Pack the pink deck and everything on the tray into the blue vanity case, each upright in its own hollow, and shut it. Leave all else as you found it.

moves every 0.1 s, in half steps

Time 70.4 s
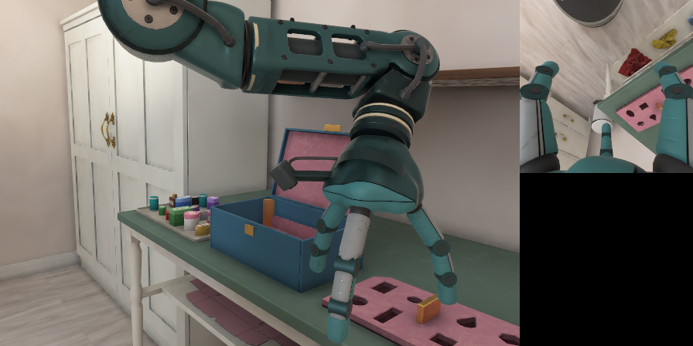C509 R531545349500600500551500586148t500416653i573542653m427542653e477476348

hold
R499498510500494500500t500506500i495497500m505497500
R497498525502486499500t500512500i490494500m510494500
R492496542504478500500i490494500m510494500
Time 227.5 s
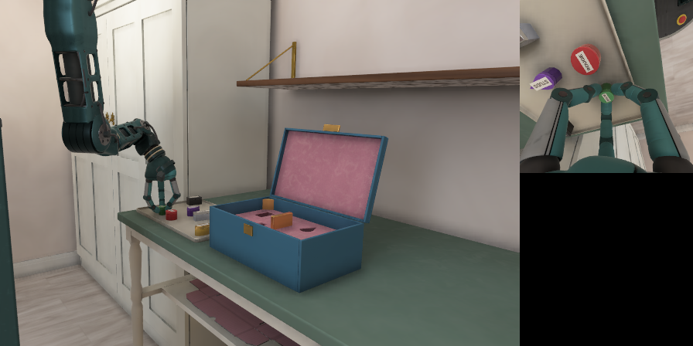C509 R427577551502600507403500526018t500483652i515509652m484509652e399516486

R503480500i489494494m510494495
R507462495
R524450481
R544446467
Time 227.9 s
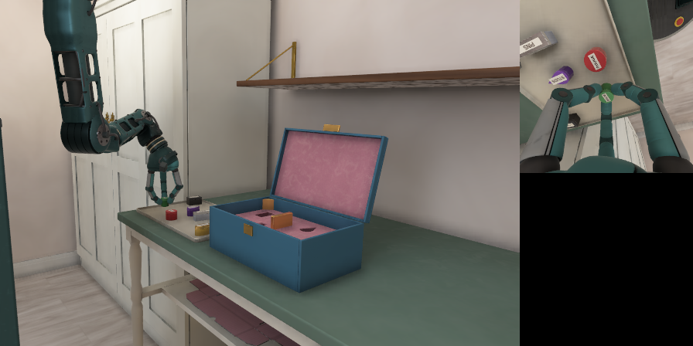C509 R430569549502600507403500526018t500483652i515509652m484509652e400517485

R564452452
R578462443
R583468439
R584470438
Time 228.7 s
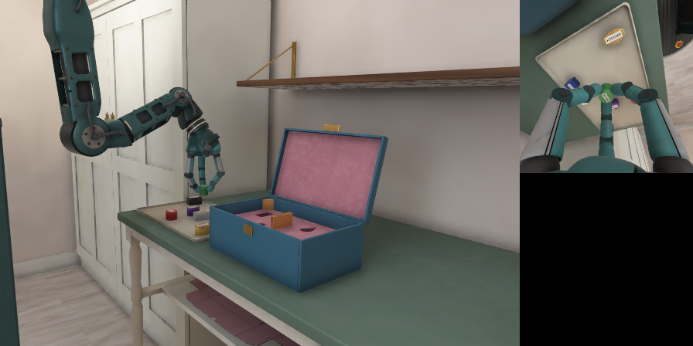C509 R465554523501600507403499526018t500483652i515509652m484509652e401517480

R586470439
R583472439
R585472441
R586474439
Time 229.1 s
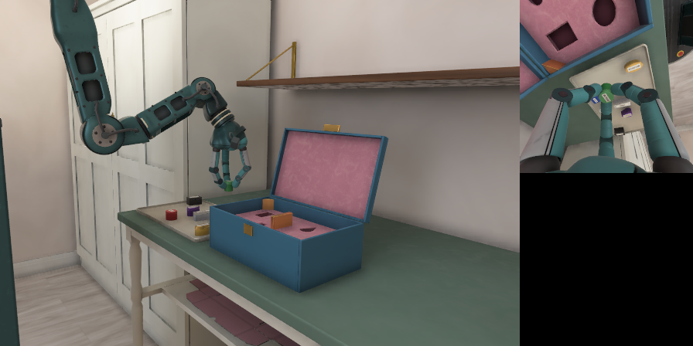C509 R484548510501600507403499526018t500483652i515509652m484509652e410516482

R586484436
R586494436
R587502438
R586510439
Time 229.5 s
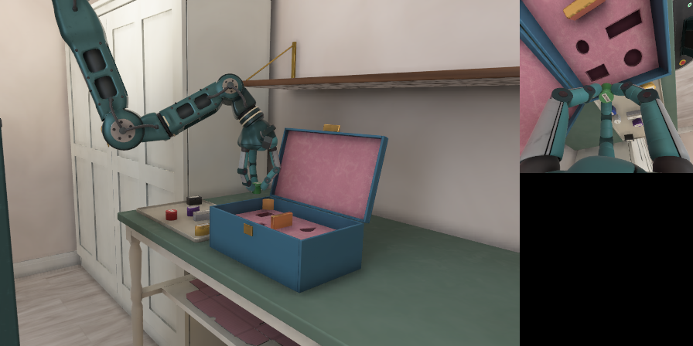C509 R503547496501600507403499526018t500483652i515509652m484509652e423513482

R578524443
R566536451
R543542468
R520542486
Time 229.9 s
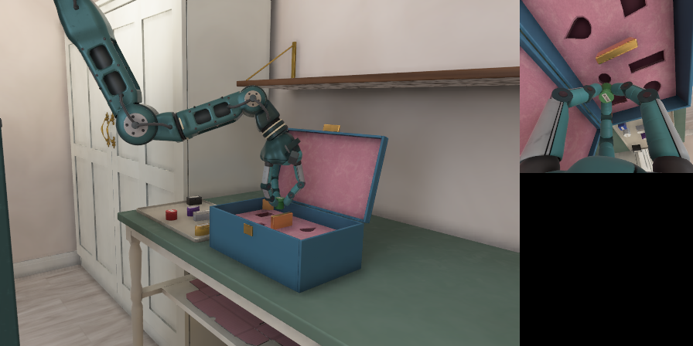C509 R515555486501600507403499526018t500483652i515509652m484509652e432510480

R505528497
R499510502
R499502502
hold
hold
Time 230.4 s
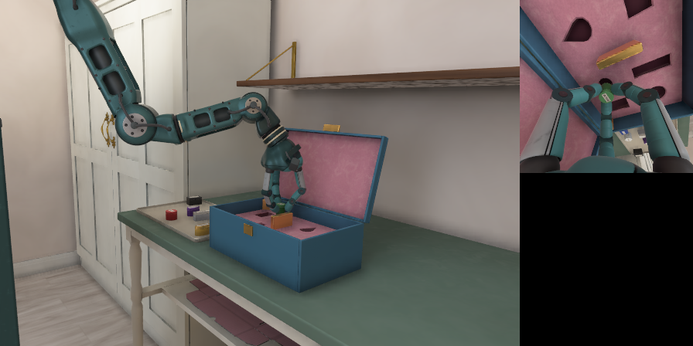C509 R515557486502600507403500526018t500483652i515509652m484509652e432510480

R502506504497500500500
R503510505493500502500
R505512504494500500500
R503512503496500499500
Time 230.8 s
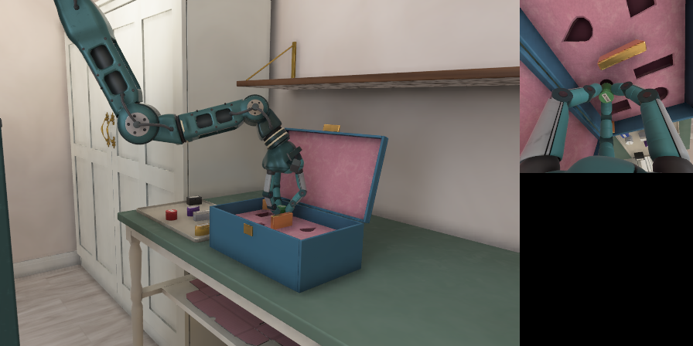C509 R516559487501600504403500526018t500483652i515509652m484509652e433509481

R500510500
R500508500
R500508500
R500508500
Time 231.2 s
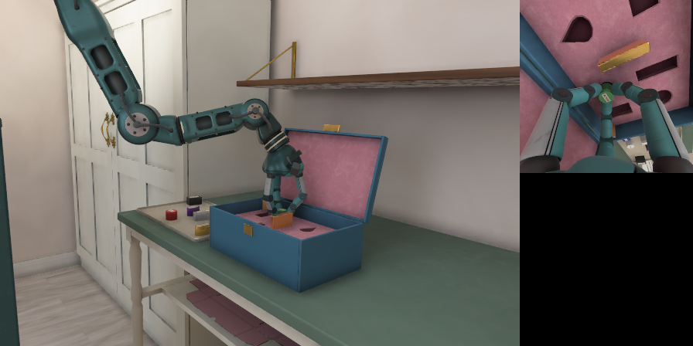C509 R516561487502600503403501526018t500483652i515509652m484509652e433510481

R500510500
R500510500
hold
hold
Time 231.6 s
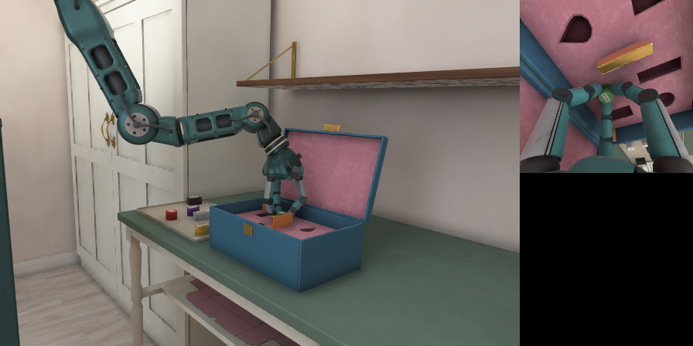C509 R516563487502600503403501526018t500483652i515509652m484509652e433510481

hold
R500502500t500504498i495496497m505497498
Rt500499500i499500500m501500500
Ri501500500m499500500
R500496500t500499500i502501500m499501500
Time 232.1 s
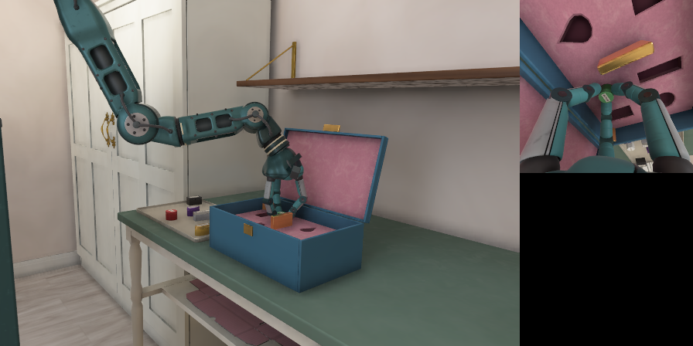C509 R516563487502600503403501526020t500482652i515509652m484510652e433510481

R499484502t500498500i502501500m498501500
R493468505t500497500i502501500m498501500
R477454515t500491500i508505500m493504500
R460450526500502500500t500491500i509505500m493504500
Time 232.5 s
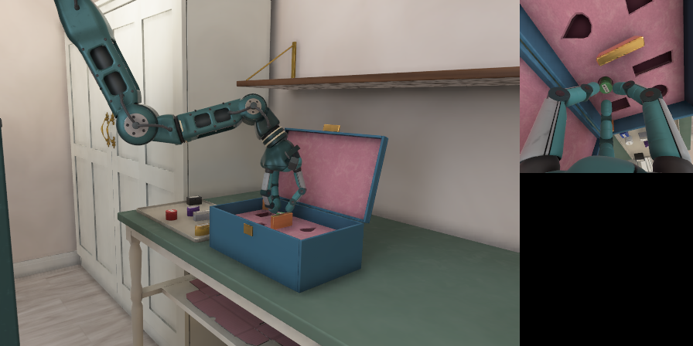C509 R514556488502600503403501526027t500478652i518511652m481511652e431510481

R438458542499504502500
R422472552500506503500
R414486558500508503500m498501500
R413494560499510502500
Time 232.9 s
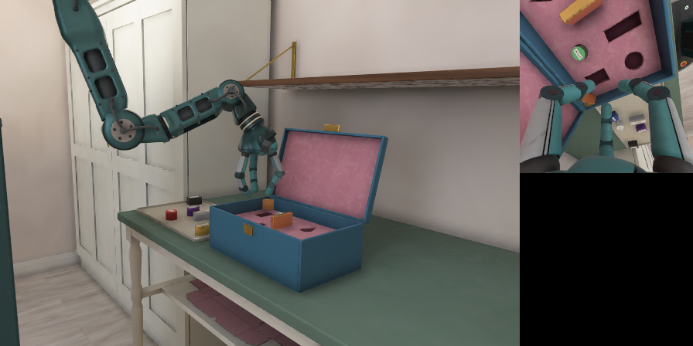C509 R498550499501600502405501530042t500471652i526515652m475514652e421514483

R414500558499510502500
R412508557500510503500
R412516557500510503500
R415520556499510502500
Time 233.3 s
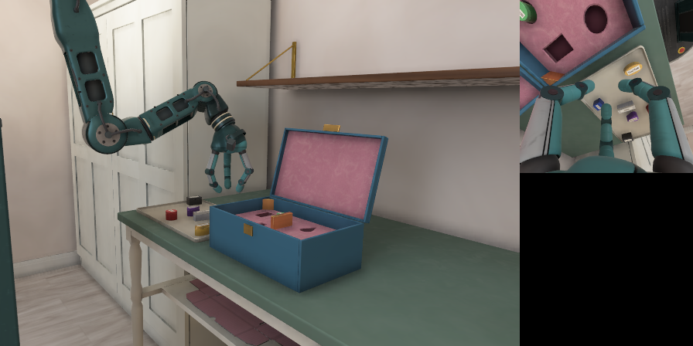C509 R479551511501600501407501537043t500471652i526515652m474515652e410516483

R417520558499510502500
R415520556500510503500
R415522556500510503500
R415522556500510503500
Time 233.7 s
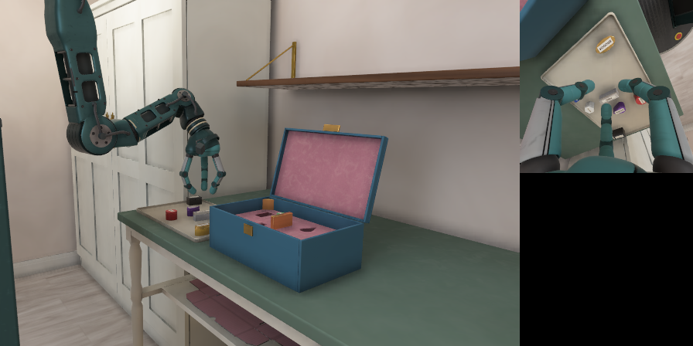C509 R461556524501600501410501544043t500471652i526515652m474515652e403517483

R415522556500508503500
R415524556500506503500
R421532553500506503500
R433540545
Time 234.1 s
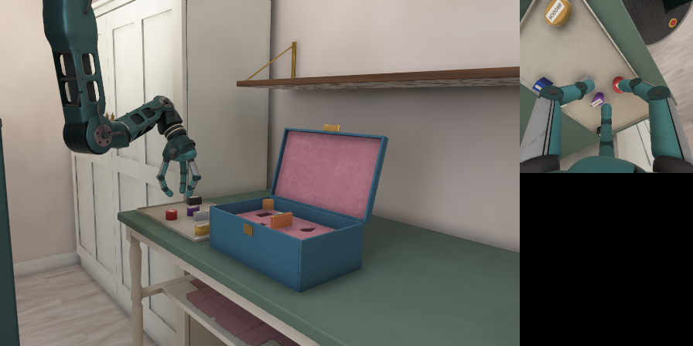C509 R442561536500600500413500549043t500471652i526515652m474515652e402517484

R456548531500502503500
R479548516
R493530505
R499510502
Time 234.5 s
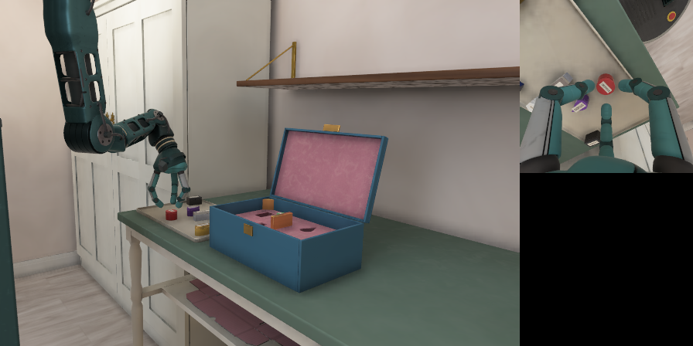C509 R436570540500600500413500550043t500471652i526515652m474515652e401516486

R500500500500500500500
hold
R502502501
R502510501
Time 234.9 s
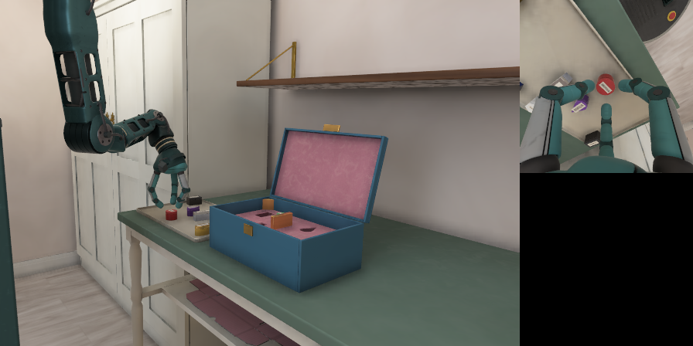C509 R436570540500600500414500550043t500471652i526515652m474515652e401516486

R503516500
R503522500501500498500
R500526500
R500522500
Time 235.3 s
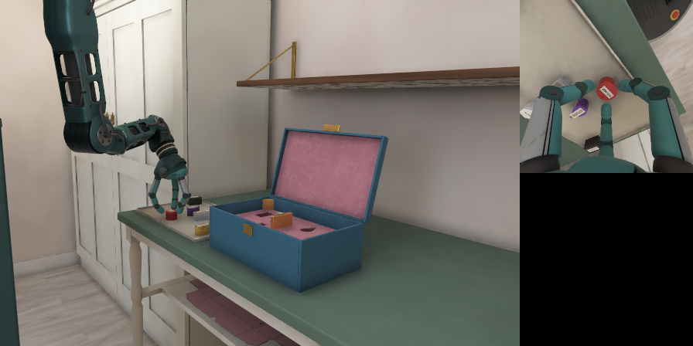C509 R436575540500600500413500550043t500471652i526515652m474515652e401516486

R500516500
R500508500
hold
hold
Rt500504500i496498500m504498500
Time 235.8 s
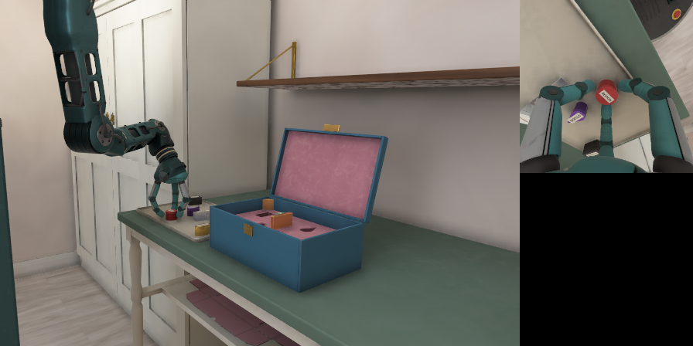C509 R436577540500600500413500550043t500471652i526515652m474515652e401516486

hold
Rt500504500i496498500m504498500
Rt500504500i496498500m504498500
Rt500504500i496498500m504498500
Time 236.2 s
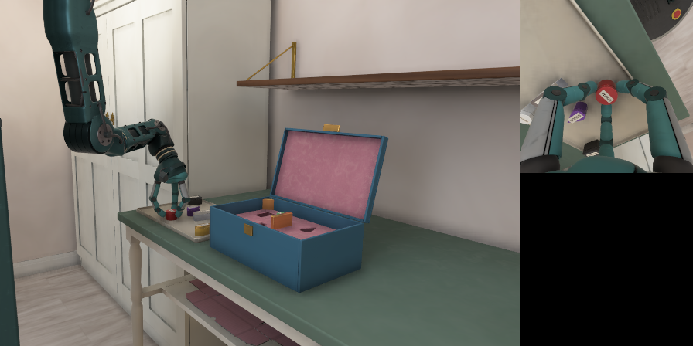C509 R436577540500600500413500550034t500475652i522513652m478513652e401516486

Rt500504500i496498500m504498500
Rt500501499i498499499m502499499
Rt500504498i494496497m506496497
Rt500508497i490494495m510494495
Rt500509497i489494495m511494495
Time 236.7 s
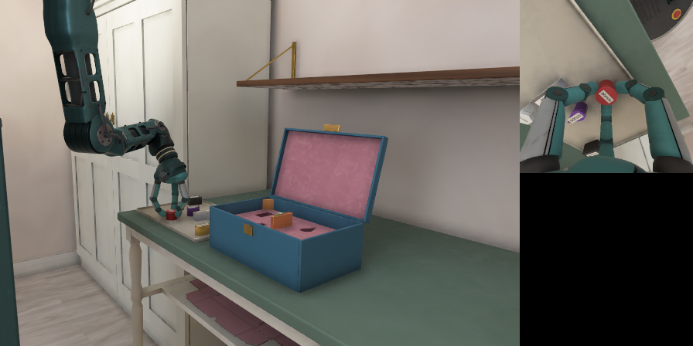C509 R436577540500600500413500550030t500477652i520512652m480512652e401516486

R501490498
R503470497
R513452485500502500500
R532440469500506500500
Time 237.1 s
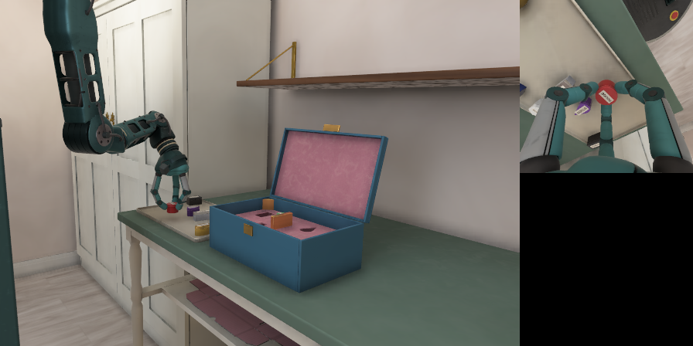C509 R437571539500600501414500551029t500477652i520512652m480511652e401517485

R550442451498510499500
R563452435497514500500
R571458426499520502500
R573460426500522500500
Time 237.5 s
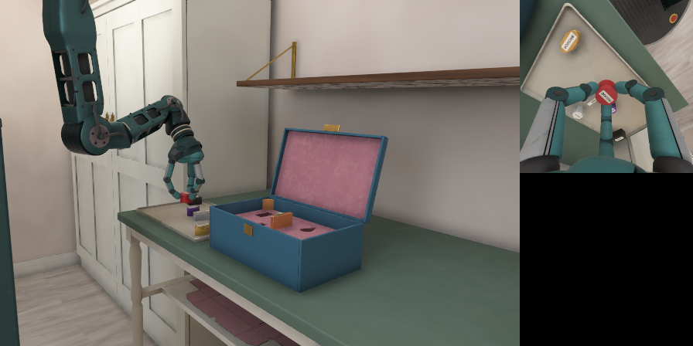C509 R452559524499600500421499561029t500477652i520512652m480511652e402517482

R573462426498524499500
R573462426498526499500
R575462424498526499500
R575464424498526499500
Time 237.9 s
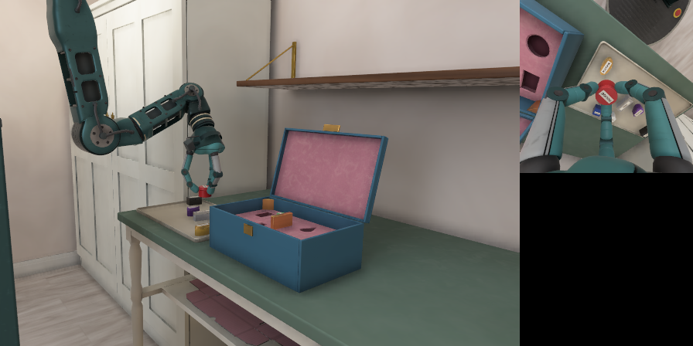C509 R468551507500600500434499575029t500477652i520512652m480511652e406516483

R576468426498526499500
R578478424498524499500
R576498426498520499500
R568522432498514499500
